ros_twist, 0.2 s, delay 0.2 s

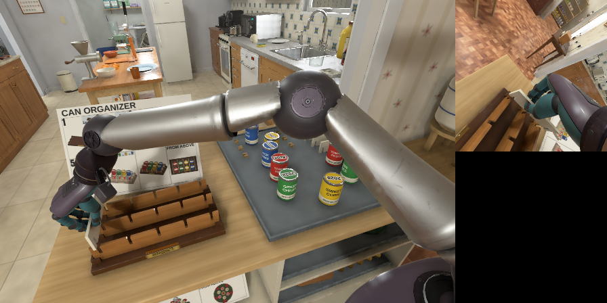R 445 604 117, 16 -1 -99, -18 98 -4, 2, tips 15 36 125, 20 53 126, 4 52 124, -13 48 122, -28 50 109. Base. Camera 32 382 528, 79 -22 -57, -30 -95 -5

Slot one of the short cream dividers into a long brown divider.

twist: {linear: {x: 0.001, y: 0.000, z: -0.045}, angular: {x: 0.00, y: 0.00, z: 0.00}}
gripper: {position: 0.000}
thumb: {thumb_x: 0.000, thumb_y: 0.000, thumb_z: 0.000}
index: {index_x: 0.000, index_y: 0.000, index_z: 0.000}
middle: {middle_x: 0.000, middle_y: 0.000, middle_z: 0.000}
ring: {ring_x: 0.000, ring_y: 0.000, ring_z: 0.000}
little: {little_x: 0.000, little_y: 0.000, little_z: 0.000}
cmd_vel: {linear: {x: 0.000, y: 0.000}, angular: {z: 0.00}}
